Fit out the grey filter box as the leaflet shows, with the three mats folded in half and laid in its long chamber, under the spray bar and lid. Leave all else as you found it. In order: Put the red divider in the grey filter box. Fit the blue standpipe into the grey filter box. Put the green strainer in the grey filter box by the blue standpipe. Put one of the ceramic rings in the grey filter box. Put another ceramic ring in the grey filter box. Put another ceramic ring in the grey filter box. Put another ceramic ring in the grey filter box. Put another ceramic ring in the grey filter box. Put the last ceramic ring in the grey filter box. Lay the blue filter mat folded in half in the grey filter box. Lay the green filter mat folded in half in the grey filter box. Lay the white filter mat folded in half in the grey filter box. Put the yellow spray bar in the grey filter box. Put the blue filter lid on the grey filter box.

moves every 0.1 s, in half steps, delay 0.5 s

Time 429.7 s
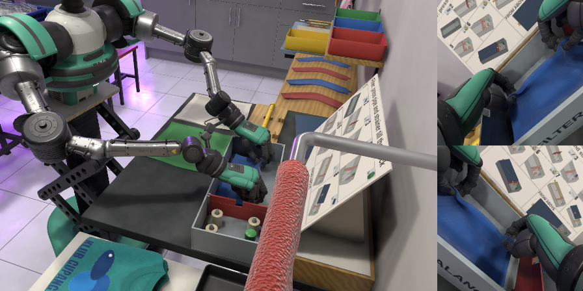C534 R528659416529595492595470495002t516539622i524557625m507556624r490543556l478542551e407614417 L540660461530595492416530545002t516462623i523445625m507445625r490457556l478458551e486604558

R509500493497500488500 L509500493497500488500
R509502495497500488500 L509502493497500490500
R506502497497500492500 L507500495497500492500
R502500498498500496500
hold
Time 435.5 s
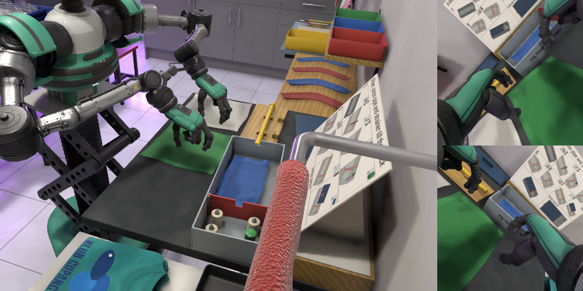C534 R485643457504600499599496485062t515508624i524585626m506585625r490541566l479539559e394606407 L500644500503600499414504550062t515492624i524415625m506415625r490460566l479460559e485595598

R493504505 L495504506
hold
hold
R500510500 L500510500
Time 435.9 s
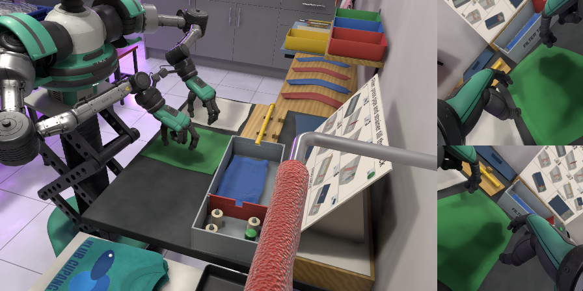C534 R475649466501600500599499484062t515508624i524585626m506585625r490541566l479539559e392610408 L491650509501600499415502552062t515492624i524415625m506415625r490460566l479460559e481597607

R498522498 L498522500
R496538496 L496540498e502508496
R496546496 L496546496
R494544495 L496542498
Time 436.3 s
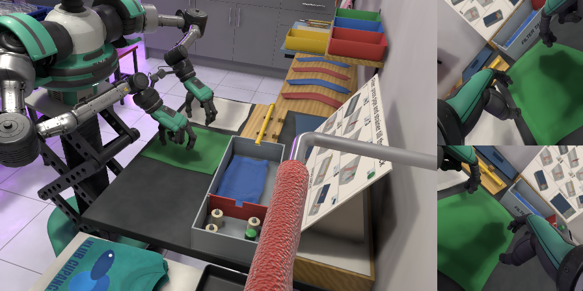C534 R474650467501600500599499483062t515508624i524585626m506585625r490541566l479539559e392611408 L490651511501600500415501552062t515492624i524415625m506415625r490460566l479460559e480598609

R496532498e494504499 L496532500
R498516500 L498516500
L500506500
hold
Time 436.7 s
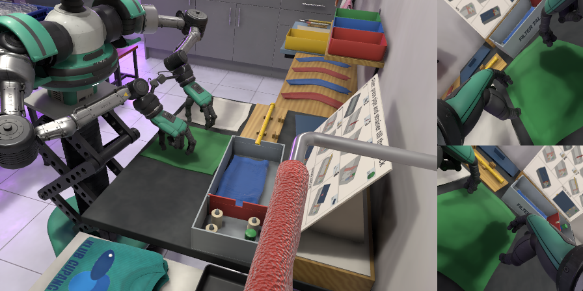C534 R474657466500600500599500483062t515508624i524585626m506585625r490541566l479539559e390613409 L490658510501600500415501552062t515492624i524415625m506415625r490460566l479460559e480599608

hold
hold
R500502500 L500502500
R500506500 L500506500
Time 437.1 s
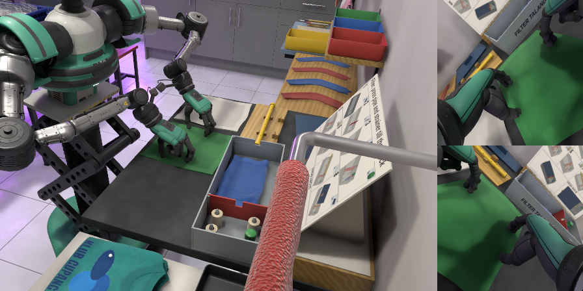C534 R473661466500600500599500483062t515508624i524585626m506585625r490541566l479539559e389614408 L489663510501600500415501552062t515492624i524415625m506415625r490460566l479460559e480601607

R500508500 L500508500
R500508500 L500508500
R500508500 L498510500
R500508500 Lm500499500
R500508500 L500508502
Ri500501499
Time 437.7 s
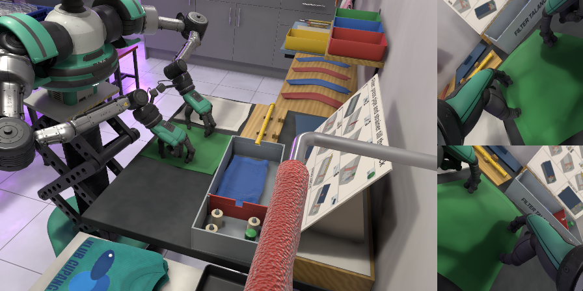C534 R473662466501600500599499483062t515508624i524585626m506585625r490541566l479539559e389614409 L489663510501600500415501552062t515492624i524415625m506415625r490460566l479460559e480602607

Rt501501500
R498508500
Ri500501500 Lt501499500i501500500m500499501
Rm500501501
Ri500501501
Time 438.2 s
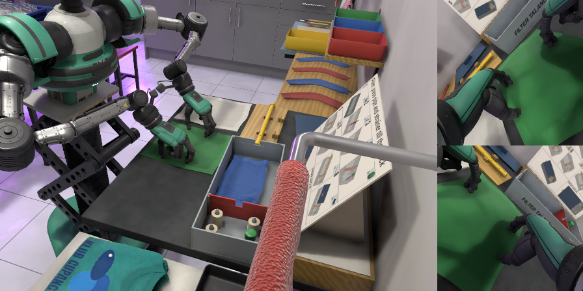C534 R473663466501600500599499483062t515508624i524585625m506585625r490541566l479539559e389614409 L489663510501600500415501552062t515492624i523415625m506415625r490460566l479460559e480602607

Rt501501501 L500508500
Rt501504500i500496500m500498500 Lt500496500i500503500m500502500
Rt500505500m500495500 Lt500494500i500505500m500505500
Ri500495500 L500506500
R500506500i500495500 Lt500499500i500505500m500505500
Rt500501500m500495500 Li500505500m500505500
Rm500495500 Lt500499500i500501500m500501500
Rt501509500i500497500 L498508502t501482499i499508500m500508499r500500498l500500499
Rt502527497i499489499m500489498r500500498l500501498 Lt503466494i498515498m499515496r500500497l500500498
Rt503542491i498481497m500481495r500500497l501500497 Lt504455488i498522496m499522494l501500497
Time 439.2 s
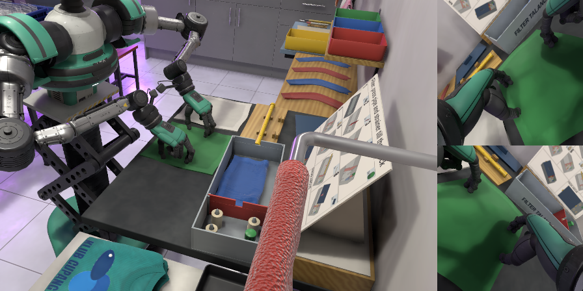C534 R473663466501600500599499483060t515508624i524582625m506584625r490541566l479539559e389614409 L489663510501600500415501552059t515491624i524417625m507416625r490460566l479460559e480602607

R500508498t504542487i498479495m499479494r500500497l501500497 Lt504465488i498522495m499519495r500500497
Rt502524491i499484496m499485496r500500497l501501497 Lt501488496i499514497m500510499r500500497l501499498
Rt500502501i500491499m500494501r500500497l501500498 L498504502t499502502i500509499m500504501r500500497l500500498
Rt499494504i500495501m501499502r500500497l500500498 L496506502t499507504i500506500m500501502r500500497l500500498
R496506500t499492504r500500497l500500498 Lt499507503i500505500r500500497l500500498
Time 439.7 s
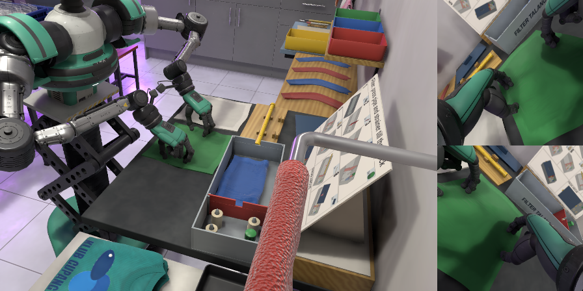C534 R473663466501600500599499483040t515520624i523574625m506576624r490541565l479539558e389614409 L489664510501600500415501552029t516471622i523426625m506428623r490460564l478460558e480602607

Ri500496500m500499501l500500498 L496508502t499507503i500504500m500500501l500499498
Rt499494502m500500501r500501497l500501498 Lt499506502i500503500m500499501r499499498l500499498
Rt499495502i500497500r499501499l500501499 Lt499505502i500502500r499498499l500499499
R496508502t499495502i500498500m500501501r499502500l500501500 Lt499505502m500499501r500498501l500500501
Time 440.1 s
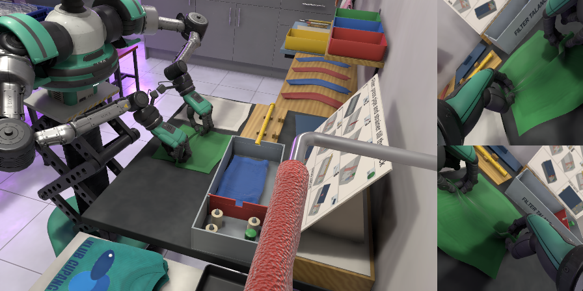C534 R474663466501600500599499483003t517544618i523563624m506562622r490540561l479540555e389615409 L490664510501600499415501552005t517457619i523435624m506438622r491460560l479460555e480602607

Rr500501502l500500502 Lt499505502m500498502r500499502l500501502
R496506502t499496501r500500503l500500503 Li500501500r500500503l500501503
Rr500499503l500499503 Lt499505501r500501503
Rm500501501 Ll501500502
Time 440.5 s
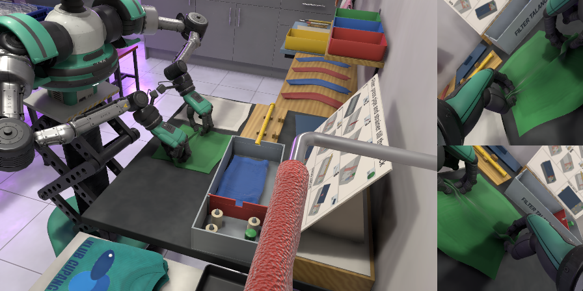C534 R474663466502600500599498483010t516537622i523562625m506561624r490541558l479540552e389615409 L490664510502600499415502552011t516463622i523436625m506438623r490460558l479459552e480602607

Rr500499502l501499502 Lr500500502
Rt500496501 Lt499505502r500500502l501501502
Rr500500502
Rl500500501
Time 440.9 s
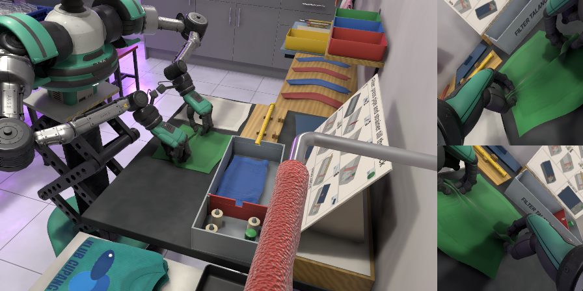C534 R473663466502600500598499483012t516535623i523562625m506562624r490542560l478540554e389615409 L490664510502600499415502552012t516464623i523436625m506438624r490459560l478460555e480602607

hold
Li501502500r500500501
hold
Ri501498500
Rt499494501i501502500m500504501r500500501l501500501 Lt499508501i500498500m501496501l500500501
Rt499487501i501510500m500511501r500500502 Lt499515502i500491501m501489502r500500501
Rt499482501i500517500m500517501l500500502 Lt499521501i500485500m500483501r500500502l500500502
Rt500482501i500517501m500517501 Lt500521501i500484501m500483501
Rt500483501i500515501m500515501r500499501 Lt500521501i500485501m500485501
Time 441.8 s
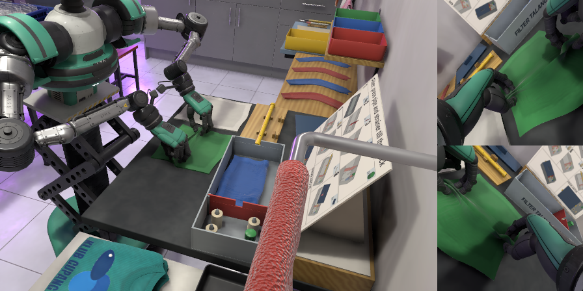C534 R473663466501600500598499483013t516534623i523562625m506562625r490541564l478539557e389614409 L490664510502600499415502552012t516465623i524436625m506438624r490459564l479461557e480602607

Rt500485501i500512500m500511501 Lt500518500i500489500m500489500
Rt500487500m500509500 Lt500517501i501490500m500491501r500501500
Rt500488500i500507499 Lt501516501m500493501
R500508500t500489500 Lt501515500
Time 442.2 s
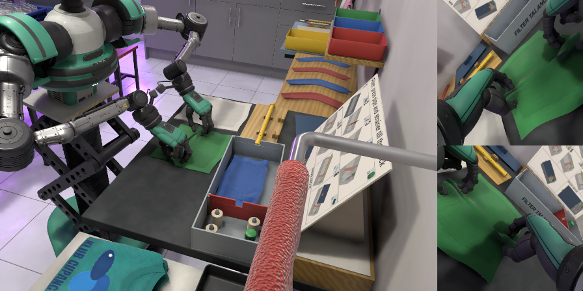C534 R473663466501600500599499483033t515524623i524572625m506572625r490541565l479539559e389615409 L489664510501600499415501552030t515473623i523428625m506428625r490459565l479461559e480602607

Ri501503500m500503501
R498506500t500502501i500499501m500501501 L496508504t500502500i500501500m500499500
R498504500t501515499i500492501m500494500r500501498l501500498 L498506504t501485499i500507500m500506499r500499498l500500498
Rt502526495i499486499m500488498r500500497 L498506502t502470494i499516498m500514497r500500497
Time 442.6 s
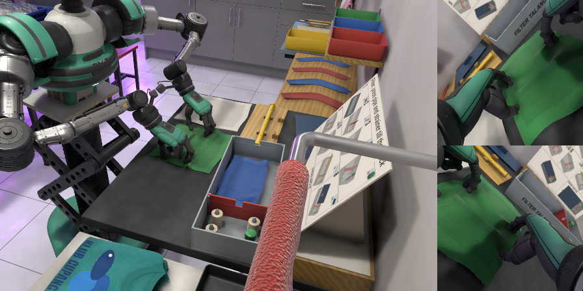C534 R473663466501600500599499483054t515514624i523583625m506583624r490540566l478539560e389614409 L490664510501600500415501552052t515484624i524417625m506418625r490460566l479461560e480602607

R500504500t502531492i499484498m500485497r500500497l501500497 Lt503458487i498522497m499521495r500500497l501500497
Rt501520495i499488498m500488498r500500497 L500504500t503470490r500500497
Rt500504500i500493499m500494500r500500497l501500497 Lt501492499i500510499m500508500r500500497l501499497
Rt499494503i500496500m500499501r500500497 Lt499507505i500505500m500502502r500500497
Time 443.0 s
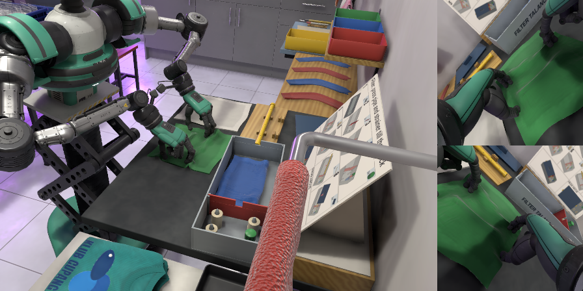C534 R473663466501600500599499483055t515514624i523584625m506584625r490540566l478539560e389614409 L490663510501600500415501552055t515486624i524416625m506416625r490460566l479461560e480602607

Rt499492504i501498501r500500497l500500498 Lt498509505i500503500m500500502r500500497l500500498
Rt499493503m500500501r500501497l500500498 Lt498509504i500502500m500500501r500500497l500500498
Rt500495502m500500501l500501498 Lt499507503m500500501l500500498
Rr499502499l500501499 Lt499505502i501500500m500499501r499499499l500499499
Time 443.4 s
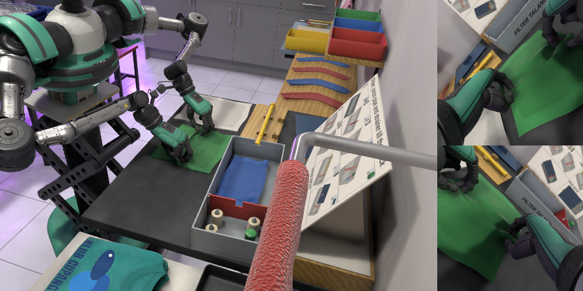C534 R473663466501600500599499483012t517542619i523570624m506569623r490540562l479539556e389615409 L490664510501600500415501552003t517452616i522432624m506435621r490460562l479461556e480602607

Rt500497501r499501501l500501501 Lt499505502i501500501r499498500
R498498502t499496501m500500501r500500502l500500502 L498500500t500505502i500499501m501498502r500499501l500500501
R498490500r500500503l500500503 L498492500r500500502l500500502
R502482500r500500503 L500484500t500503501r500500503l500501503
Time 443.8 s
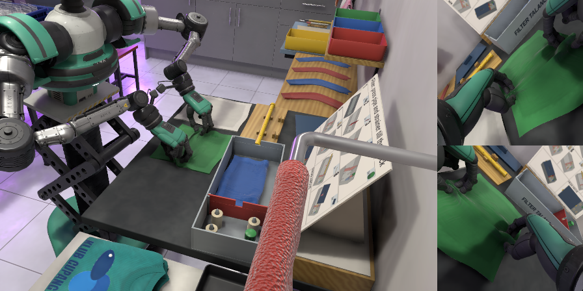C534 R473663466501600500599499483019t516534623i523568625m506568624r490541558l479540553e389614409 L490664510501600500415501552012t516462622i523434624m506436623r491460558l479460553e480602607

R510480497498500500500l501499502 L506484499500502502500r500500503
R514484497t500491501i500504500m500503500r500499505l501499504 L512488497t499508500i501498500m500497500r500501505l500501504
Rt500486500i500509500m500508500r500498503l501499503 L510494497t500514500i501492500m500492500r500501505l501501504
Rt500485500i500512500m500511500r500499503l500500502 Lt500518500i500487500m500487500r500501503
Rt500490500r500500501
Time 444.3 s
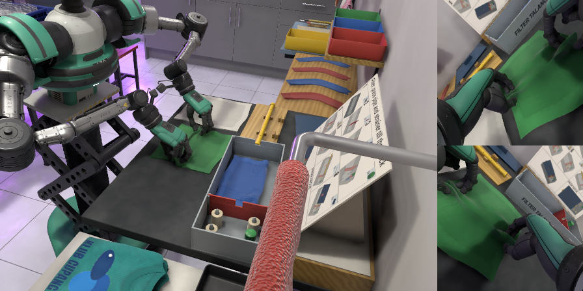C534 R473662466500600500599500483022t515531624i524568625m506569625r490541561l478540555e389614408 L489663510501600500415501552018t516466624i523433625m506434625r490459559l478460554e480601607

Lr500500501
hold
hold
R504496500499500494500t500496500i500504500m500504500 L504494496497500494500t500504500i500496500m500496500
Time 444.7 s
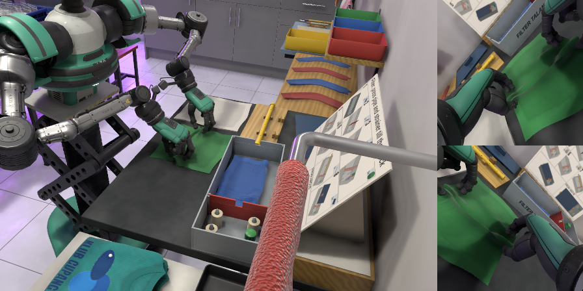C534 R475659466500600499599499483034t515523624i524572625m506572625r490540565l479539559e391613409 L491661510500600500415500553028t515474624i524430625m507430625r490460565l478461558e480601607

R510490499499500488500t500490500i500510500m500510500 L509490495493500489500t500509500i500490500m500490500
R512488499500500484500t500485500i500514500m500515500 L509488493491500485500t500514500i500486500m500485500
R512488499500500484500t500485500i500515500m500515500 L509488493491498485500t500515500i500485500m500485500
R508494501499500490500i500509500
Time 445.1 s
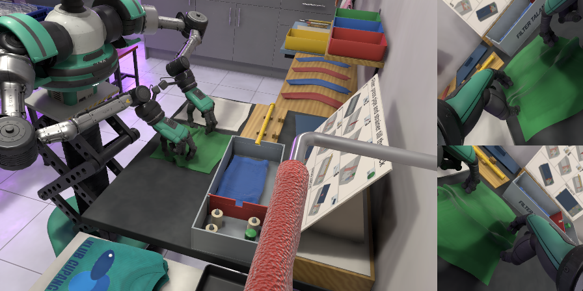C534 R475659465501600499599499483052t515513624i524580625m506580625r490540566l479539559e391613409 L491660509500600500415500553051t515487624i523420625m507420625r490460566l479461559e480601607

L502496498
hold
hold
L500500500
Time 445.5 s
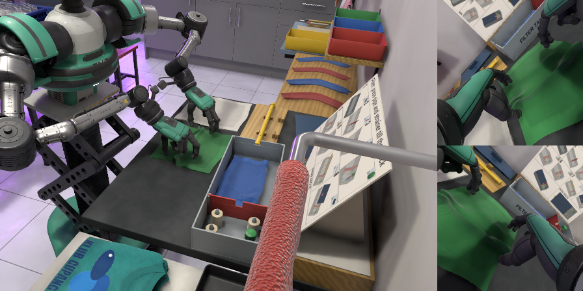C534 R477657465509600499598491483077t515501625i524593625m506593625r490540566l479539559e390614409 L493659508508600495416509553075t515498624i523407625m507408625r490460566l479461559e480601608

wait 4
R498510500 L500510500
R498518500 L500520500
R498516500
R500506500 L500506500
hold
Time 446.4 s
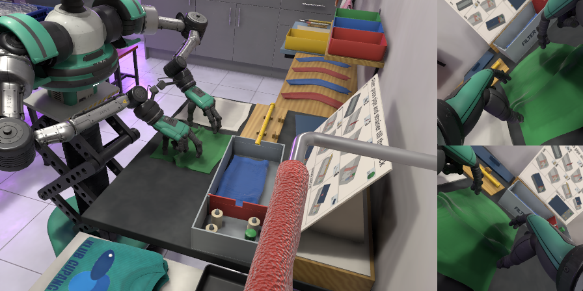C534 R478657465512599498598488483090t515494624i524599625m506599625r490540566l479539559e389614409 L494658508510599494415512552090t515506624i523400625m507401625r490460566l479461559e480601608

hold
hold
R500500500
R500502500 L500502500
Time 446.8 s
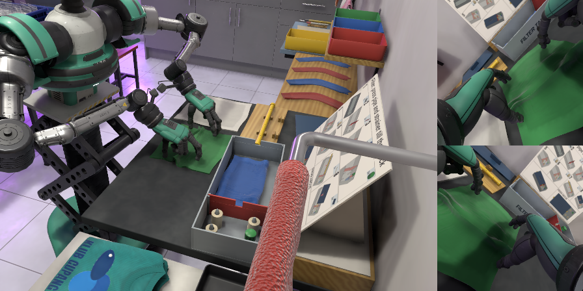C534 R478659465512599498598488483090t515494624i524599625m506599625r490540566l479539559e389615409 L494661508510599494415512552090t515506624i523400625m507401625r490460566l479461559e480603608

hold
R500502500 L498504500
R500502500
L500504500
R500502500
L500502500
R500502500 L500502500
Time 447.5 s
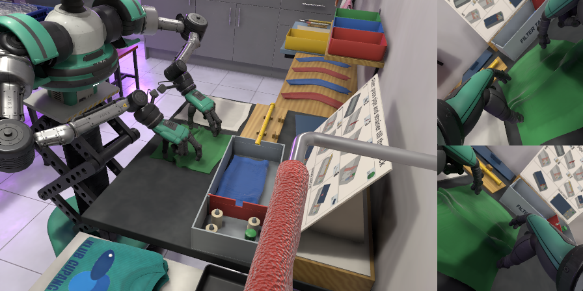C534 R478660465512599498598488483090t515494624i524599625m506599625r490540566l479539559e389615409 L494661508510599494415512552090t515506624i523400625m507401625r490460566l479461559e480603608

Lt500500501
hold
hold
L498502502
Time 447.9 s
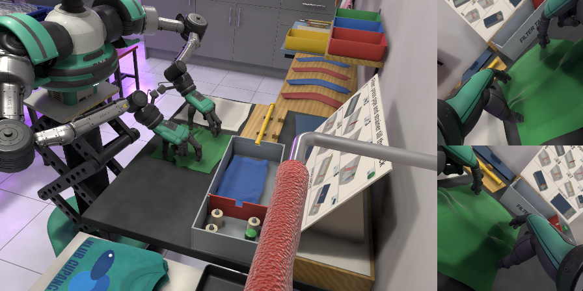C534 R478661465512599498598488483090t515494624i524599625m506599625r490540566l479539559e389616409 L494662508510599494415512552090t515506624i523400625m507401625r490460566l479461559e480603607

R494500503 L492502503
R485500507 L485502507t500501499
R479502508 L479504508
R479502508 L477504510t500505498
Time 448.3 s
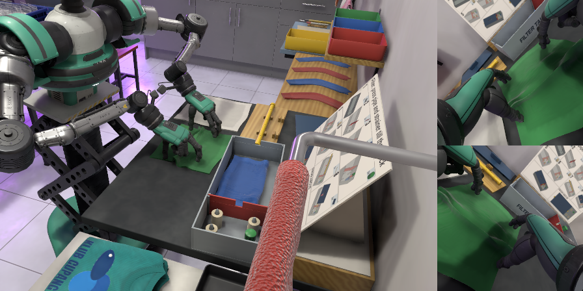C534 R478661465512599498598488483090t515494624i524599625m506599625r490540566l479539559e389616409 L494662507510599494415512552089t515505625i523400625m507401625r490460566l479461559e480603607

R479502506 L477504510
R479502506 L477504510t501508498
R479502508 L479504508t502508499
R481502508t501498500 L479504508t502508499
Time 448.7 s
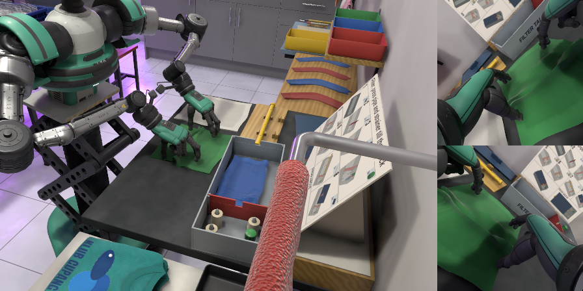C534 R476661466512599498598488483090t515494624i524599625m506599625r490540566l479539559e388616409 L492662508510599494415512552086t514502625i523400625m507401625r490460566l479461559e480603608

R487502507 L485504507t502507499
Rt501496499
Rt502494499 Lt502507498
Rt502493498
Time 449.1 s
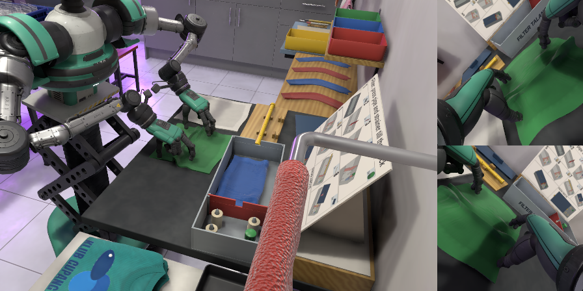C534 R472661467512599498598488483088t514497625i524599625m506599625r490540566l479539559e385616408 L488662510510599494415512552088t514504624i523400625m507401625r490460566l479461559e479604609

R498500500t502493498 L496502502t502508498
R500484500t502493498 L498484500
R502466500 L498468500
R502468500t500498500 L500472500t501502500
Rt499502501 L502488500t499496501
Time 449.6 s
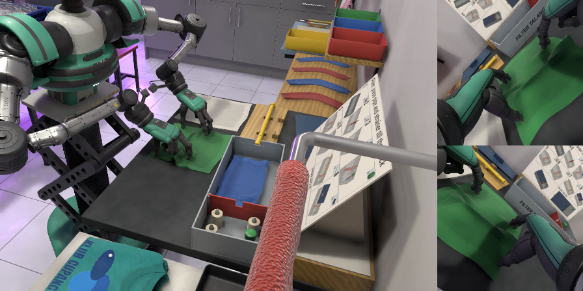C534 R470661468512599498598488483087t514498625i524599625m506599625r490540566l479539559e385616408 L486662510510599494415512552089t515504625i523400625m507401625r490460566l479461559e478604609

Rt499504501 Lt499494501
Lt499495501
hold
hold
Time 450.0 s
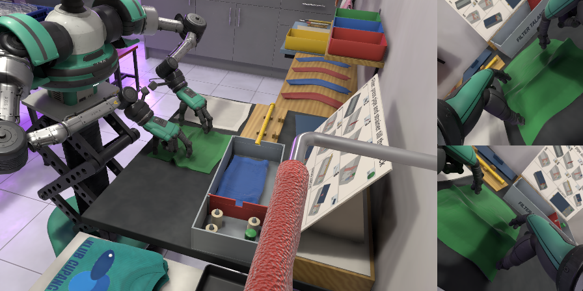C534 R471658468512599498598488483094t516491623i524599625m506599625r490540566l479539559e385616408 L486659510510599494415512552095t516511623i523400625m507401625r490460566l479461559e478603610

R504498498500500502500t500505500i500494500m500494500 L502498500500500502500t500494500i500506500m500505500
R511498495500498504500t500511500i500488500m500489500 L506496499502500504500t500488500i500512500m500511500
R517496492501498506500t500511500i500488500m500488500 L512496497503498506500t500489500i500512500m500512500
R519494490501496508500t500511500i500488500m500488500 L515496495505498507500t499489500i500512500m500512500
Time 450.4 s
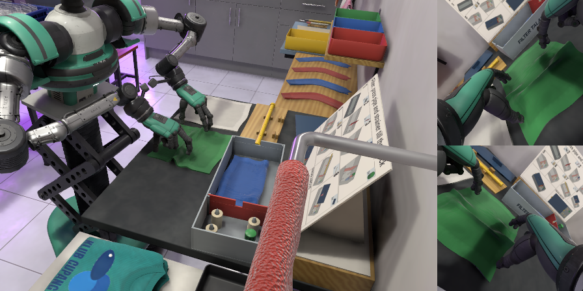C534 R471657468512599498598488483090t515494624i524599625m506599625r490540566l479539559e386615408 L486658510510599494415512552090t515506624i523400625m507401625r490460566l479461559e478603610

R519494490501496510500t500511500i500488500m500488500 L517494496505496509500t499489500i500512500m500512500
R519494490501496510500t500510500i500489500m500489500 L517494496505496509500t500489500i500511500m500511500
R517494492501498508500t500509500i500495500m500495500 L512494497503498508500t500491500i500505500m500505500
R513494495501498506500t500502500i500497500m500496500 L508496499t500498500i500503500m500504500
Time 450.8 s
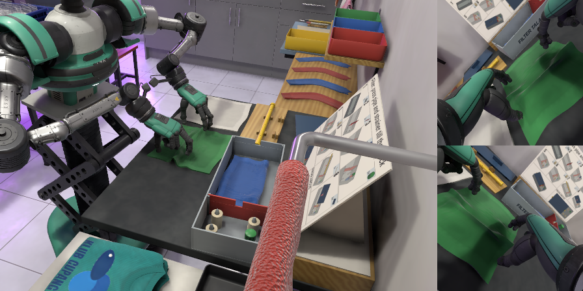C534 R472656467510599498598490484073t515502625i524590625m506591625r490540566l479539559e386615408 L487657510508599495415510552073t516497625i523410625m507409625r490460566l479461559e479602610

Rt500503500i500499500m500498500 L504498498502498502500t500502500i500501500m500501500
Rt500503499i500497499m500497499 Lt501493499i500506499m499505499r500500499l500499499
Rt501513497i499493499m500493498r500501498l500500498 L500498500t500498500i500501500m500501500r500499500l500499500
Rt500501500i500501500m500501500r500501500l501500500 Lt500493499i500503500m500503499r500500499
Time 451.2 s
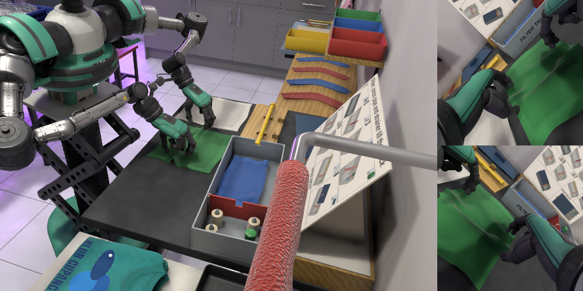C534 R475655465503600500599497486046t515515625i524576625m506577625r490540566l479539559e389613408 L490657510503600498414503550045t515484625i523424625m507423625r490460566l479461559e480601608

Rm500502501r500500501l500500501 Lt500502500i500498500m500498500r500500501l500500501
Lt500502500
hold
Rt500499500
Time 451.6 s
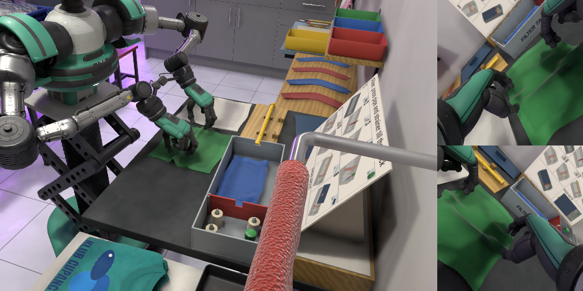C534 R477655465501600500599499487035t516522624i523571625m506572624r490540565l479539559e391613409 L491656509501600499413501549036t515479624i523428625m506427625r490460566l479461559e481601607

Lr500500499
hold
hold
R500512500 L502514500500502500500
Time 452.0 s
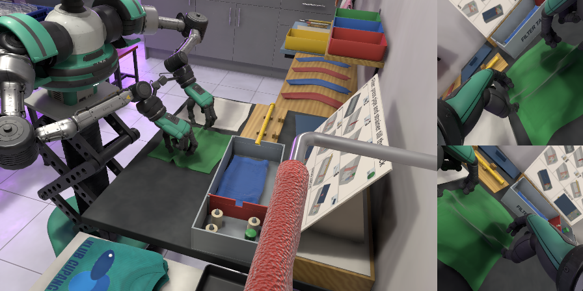C534 R477655465501600500599499487039t515520624i524574625m506574625r490540566l478539560e391613409 L491656509501600499413501549039t515480624i523426625m506426625r490460567l479461560e480601607

R502524502 L502526500
R502532504500502500500 L502532500
R504528504e504506504 L502528498
R502520502 L502518498
hold
L500500500
hold
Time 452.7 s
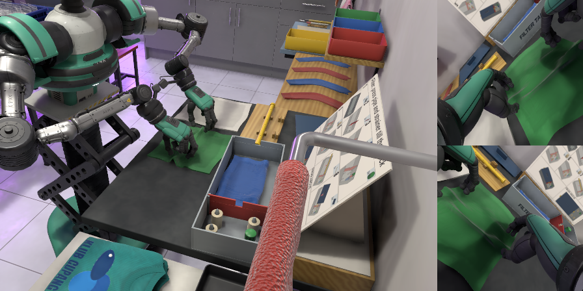C534 R477659465501600500599499486040t515520624i524574625m506574625r490540566l478539560e391614409 L491660509501600500413501550040t515481624i523426625m506426625r490460566l479461560e480603607

hold
R500502500 L500502500
L500504500
R500504502 L500506500
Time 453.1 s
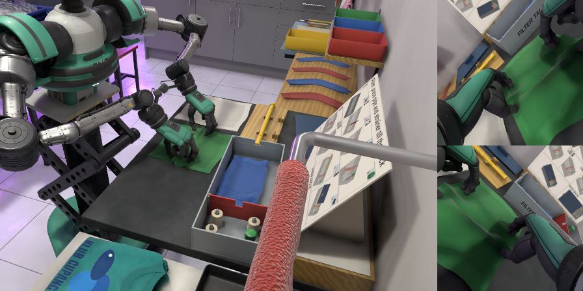C534 R477661466501600500599499486040t515520624i524574625m506574625r490540566l478539560e391615410 L492663509501600499414501550040t515481624i523426625m506426625r490460566l479461560e480604607

R500504502 L500506500
R500506500
R500506498 L500506500
R500506500 Li501499501m500500501
Rm500501500
L500504500
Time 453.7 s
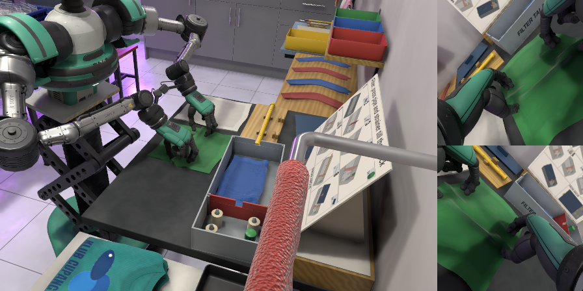C534 R477662466501600500599499486040t515520624i524574625m506574625r490540566l478539560e391615410 L492663509501600499414501550040t515481624i523426625m506426625r490460566l479461560e480604607

Rt500499500 Lt500499500i500499500
hold
hold
Rt500504500i500496500m500496500 Lt500495500i500505500m500505500
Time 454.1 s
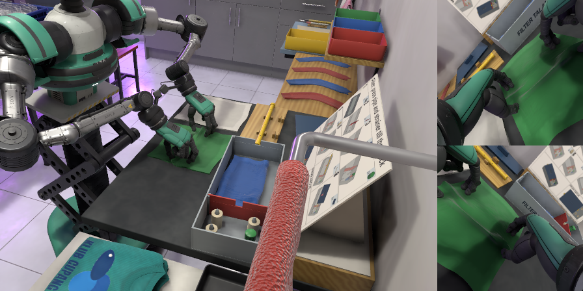C534 R477662466501600500599499486040t515520624i524574625m506574625r490540566l478539560e391615410 L492663509501600499413501550040t515481624i524426625m506426625r490460566l479461560e480604607

hold
Ri500496500m500495500 Li500506500m500506500
Rt500505500i500495500m500495500 L500504502t500494500i500506500m500506500
R500502498m500495500 Li500506500m500506500
Rt500506500i500495500m500495500 Lt500494499i500507499m500507499
R500504498t500506500i500495500m500494500 L500504500t500493499i500508499m500507499
Rt500507500i500495500m500494500 Lm500507499
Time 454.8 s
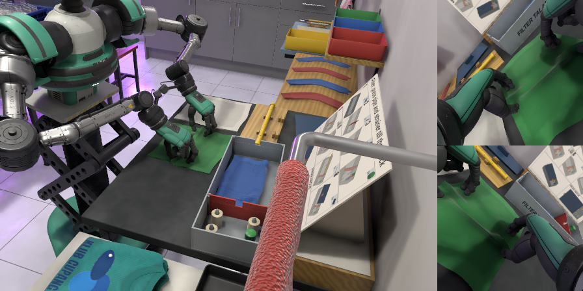C534 R477662466501600500599499486037t515520624i524572625m506572625r490540566l478539560e391615410 L492663509501600499413502550036t515480625i524430626m506428626r490460566l479461560e480604606

Rt500503500i500494500m500494500 Li500506500m500506500
Rt500502499i500494500m500493499 Lt500495500i499505500m500506500
R500502498i500494500m500493499 Lt500495500i499506500m500506500
Ri500493499m500493499 Lt500494500i499507499m500507499
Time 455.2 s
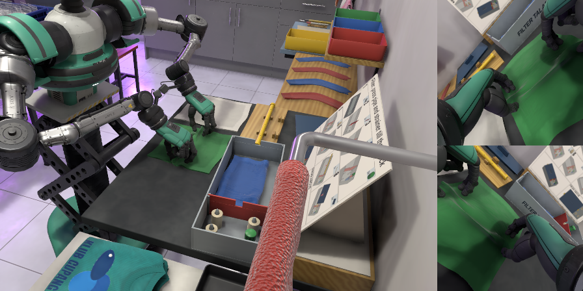C534 R477662466501600500599499486031t515522625i524568625m506568626r490540566l478539560e391615410 L492663509501600499414502550028t515478625i524436626m506433626r490460566l479461560e480604607

R500504500i500493499m500494499 Lt500493500i500507499m500507499
Ri499494500m500494500 Lt500492499i500507499m500507499
Rt500502500i499495500m500494500 Lt501497499i500506499m500507499
Ri499493499m499493499 Li499506498m500507499
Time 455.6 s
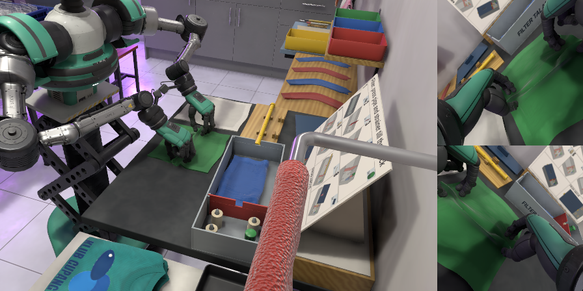C534 R477662466501600500599499486025t515522625i524562626m507562626r490540566l478539560e391615410 L492663509501600499414502550019t515474625i524442626m506439626r490460566l479461560e480604607

R498504500i500492499m499498499 Lm500507499
L498504502t501493499i499502499m499503498
Rt501511498i499497498m500494497r500500499l501500499 Lt501486497i498503499m499505496r500500498l500500498
Rt501517497i498496498m500491497r500500497l501500497 Lt502480495i498506498m499508495r500500497
